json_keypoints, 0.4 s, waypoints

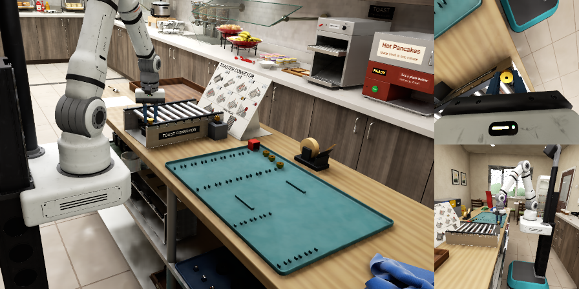R 373 266 127, 0 0 -100, -93 36 0, 26. Base. Camera -152 -1054 635, 50 77 -39, 85 -52 6
{"arm": {"points": [372.5, 265.9, 246.8, 394.5, 257.6, 126.9, 351.1, 274.3, 126.8]}, "base": [0.0, 0.0, 0.000]}

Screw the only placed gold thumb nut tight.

{"arm": {"points": [372.5, 266.0, 246.9, 395.8, 249.7, 126.9, 349.8, 282.4, 126.8]}, "base": [0.1, 0.0, 0.000]}
